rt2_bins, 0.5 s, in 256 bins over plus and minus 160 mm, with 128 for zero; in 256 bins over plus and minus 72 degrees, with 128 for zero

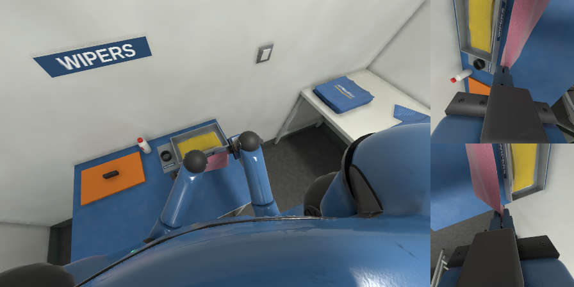R 438 -197 192, 41 5 -91, 90 13 41, 8. L 413 -7 192, 40 5 -91, -91 -13 -41, 2. Base. Head -16 58. Camera 96 -19 853, 51 -14 -85, -27 -96 0

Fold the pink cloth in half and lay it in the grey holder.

0 188 141 122 123 124 125 243 188 142 127 129 125 128 255 128 128 128 128 128
